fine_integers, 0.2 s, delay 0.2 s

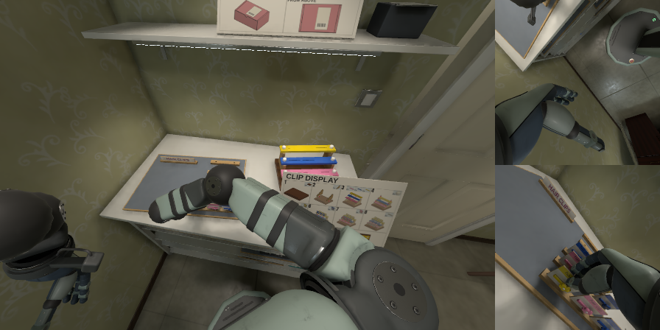R 559 8 73, 10 -5 -99, 85 -51 11, 0, tips 13 33 105, 20 44 105, 5 44 105, -8 34 52. L 265 251 337, -71 44 -55, -62 0 79, 81, tips 13 10 103, 18 -89 104, 3 -90 105, -11 -90 102. Base. Head -26 47. Camera 126 -33 717, 61 -30 -73, -43 -90 0
55918,829,7260,26476,15057,872,0,1266,3301,10456,1957,4425,10511,494,4385,10545,-820,3385,5159,26506,25053,33679,15736,-19718,-12782,8060,1262,1030,10331,1774,-8902,10426,337,-8951,10525,-1055,-9011,10210,0,0,0,-4492,8212

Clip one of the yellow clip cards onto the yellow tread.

55890,774,9618,26481,15055,872,0,1385,4113,10209,1909,4137,10348,468,3846,10257,-820,3385,4959,26535,25049,33675,15737,-19713,-12796,8060,1262,1029,10332,1773,-8900,10427,337,-8949,10526,-1055,-9013,10209,-2,-11,3,-4489,8211
